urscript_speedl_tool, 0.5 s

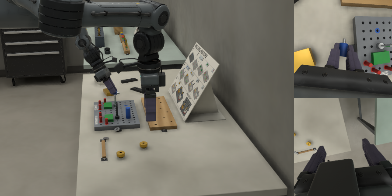R -1 487 1180, 0 100 0, 4 0 -100, 94. L -186 736 2055, 49 85 -17, -13 -13 -98, 20. Base. Camera 793, -1 35 93, 100 2 0

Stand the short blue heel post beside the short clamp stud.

speedl(in_tool([0.000, 0.000, 0.000, 0.00, 0.00, 0.00]), a=5) # right
rq_move(0) # right
speedl(in_tool([0.056, 0.087, 0.030, -0.17, -0.87, -1.40]), a=5) # left
rq_move(254) # left
set_base([0.000, 0.000, 0.000])
